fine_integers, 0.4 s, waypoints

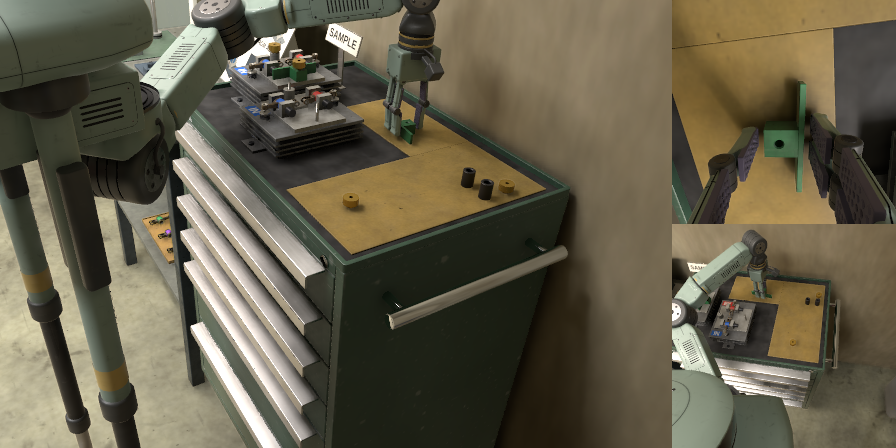R 766 -85 25, 0 0 -100, -95 30 0, 45. Base. Camera -111 -817 545, 57 60 -56, 74 -67 5
76559,-8530,2525,-18582,25317,43,4516,0,0,0

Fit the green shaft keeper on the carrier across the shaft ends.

76549,-8544,2607,-18570,25211,133,2012,-44,23,-5
